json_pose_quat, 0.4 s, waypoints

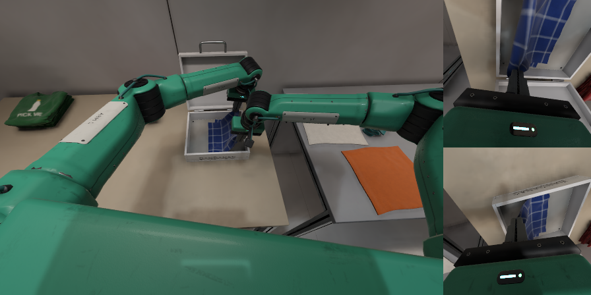R 560 -3 921, 15 20 -97, -18 97 17, 2. L 729 30 921, 11 18 -98, -18 97 16, 2. Base. Head 8 55. Camera 128 10 1473, 56 8 -82, 14 -99 0
{"right": {"position": [0.560, -0.003, 0.921], "rotation": [0.084, -0.083, 0.989, 0.094], "gripper": 0.002}, "left": {"position": [0.729, 0.030, 0.921], "rotation": [0.064, -0.086, 0.990, 0.088], "gripper": 0.002}, "base": [0.000, 0.000, 0.000], "head": [0.139, 0.960]}

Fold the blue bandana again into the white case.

{"right": {"position": [0.560, -0.003, 0.991], "rotation": [0.086, -0.088, 0.992, 0.040], "gripper": 0.000}, "left": {"position": [0.729, 0.030, 0.991], "rotation": [0.066, -0.089, 0.993, 0.037], "gripper": 0.001}, "base": [0.000, -0.001, 0.000]}
